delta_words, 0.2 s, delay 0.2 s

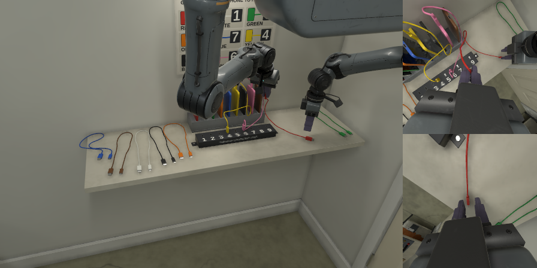R 450 672 1068, 0 100 0, 34 0 94, 25. L 256 520 1066, 25 86 44, 87 -1 -50, 6. Base. Camera 1514, 1 56 83, 100 -1 0

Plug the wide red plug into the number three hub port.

R right 22 down 25 near 18 cw 7 L right 0 tipaway 0 close 6
